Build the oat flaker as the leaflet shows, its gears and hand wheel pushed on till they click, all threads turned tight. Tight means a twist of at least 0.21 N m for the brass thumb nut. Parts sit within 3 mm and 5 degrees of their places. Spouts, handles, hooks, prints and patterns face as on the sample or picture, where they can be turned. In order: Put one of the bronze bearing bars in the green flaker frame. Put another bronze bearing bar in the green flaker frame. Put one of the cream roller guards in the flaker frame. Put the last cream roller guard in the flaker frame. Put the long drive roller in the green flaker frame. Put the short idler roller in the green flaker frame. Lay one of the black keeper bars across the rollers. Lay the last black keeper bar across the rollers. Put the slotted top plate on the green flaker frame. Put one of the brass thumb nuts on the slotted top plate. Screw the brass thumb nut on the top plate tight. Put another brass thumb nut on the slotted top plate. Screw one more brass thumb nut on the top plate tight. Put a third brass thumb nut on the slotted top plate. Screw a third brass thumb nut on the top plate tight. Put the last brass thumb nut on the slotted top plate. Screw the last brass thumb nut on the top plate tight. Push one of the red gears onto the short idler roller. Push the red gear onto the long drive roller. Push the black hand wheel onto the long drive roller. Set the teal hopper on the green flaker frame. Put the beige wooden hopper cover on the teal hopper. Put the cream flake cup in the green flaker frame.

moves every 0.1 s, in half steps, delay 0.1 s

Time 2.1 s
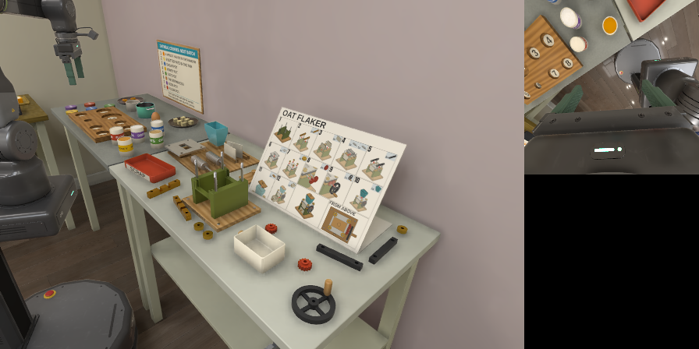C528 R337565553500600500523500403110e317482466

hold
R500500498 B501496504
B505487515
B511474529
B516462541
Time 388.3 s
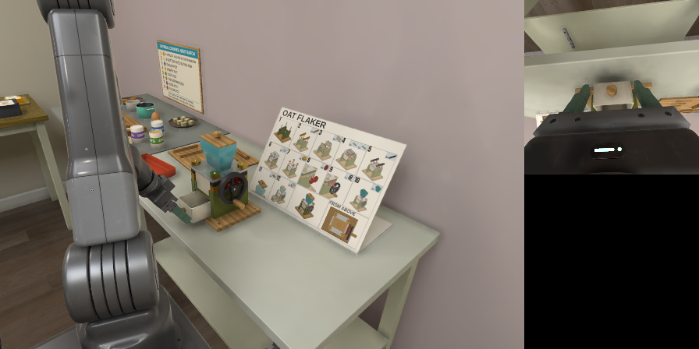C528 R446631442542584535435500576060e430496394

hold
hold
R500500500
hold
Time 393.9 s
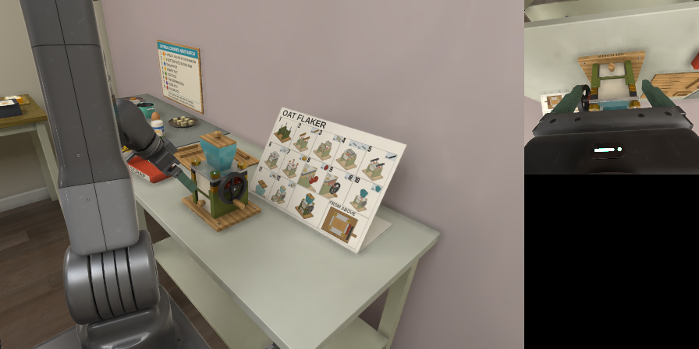C528 R450606445542584535436500577110e436486369

hold
hold
hold
hold
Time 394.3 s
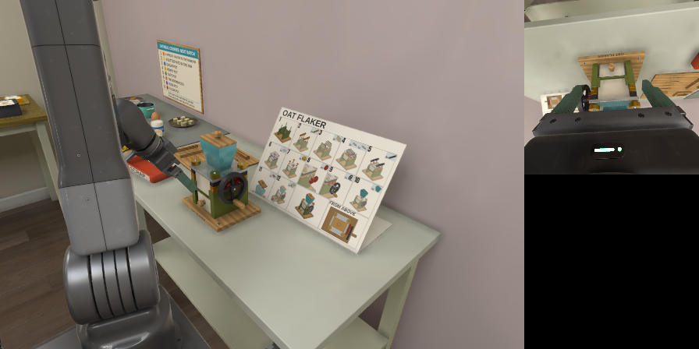C528 R450606445542584535436500577110e436486369

done
